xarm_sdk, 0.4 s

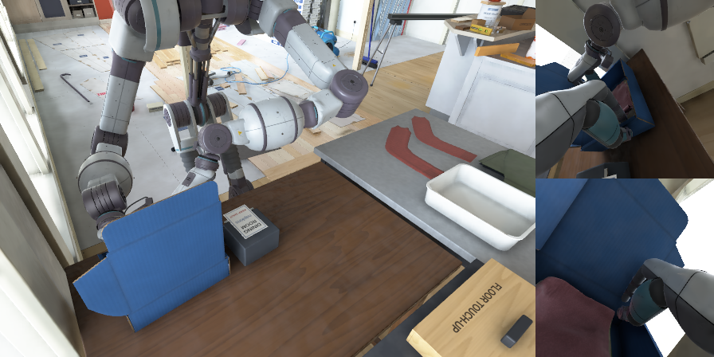R 623 -496 80, 59 -9 -80, 80 -6 60, 3, tips 21 41 154, 24 75 155, 8 54 93. L 484 -299 65, 24 5 -97, -20 98 0, 0, tips 22 -42 153, 25 -67 155, 9 -56 79. Base. Camera 1116 -518 736, -63 47 -61, 58 82 3
right.set_servo_cartesian([623.0, -496.1, 80.0, 143.1, 2.2, 84.0])
right.set_gripper_position(21)
right.move_thumb(21.0, 41.5, 153.6)
right.move_index(23.7, 75.4, 154.9)
right.move_middle(8.3, 54.2, 93.2)
left.set_servo_cartesian([483.7, -299.1, 64.5, 180.0, 14.0, -168.6])
left.set_gripper_position(0)
left.move_thumb(21.7, -41.8, 153.0)
left.move_index(24.8, -66.5, 154.8)
left.move_middle(8.7, -56.1, 78.5)
base.move(0.0, 0.0, 0.0)

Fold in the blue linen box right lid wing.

right.set_servo_cartesian([623.0, -496.1, 79.5, 143.1, 2.2, 84.0])
right.set_gripper_position(20)
right.move_thumb(21.5, 41.9, 153.0)
right.move_index(23.1, 75.4, 154.9)
left.set_servo_cartesian([483.3, -298.9, 59.0, 179.9, 14.0, -168.6])
left.move_thumb(24.9, -51.3, 150.6)
left.move_index(26.7, -56.3, 151.6)
left.move_middle(8.7, -56.1, 78.4)
base.move(0.1, 0.0, 0.0)
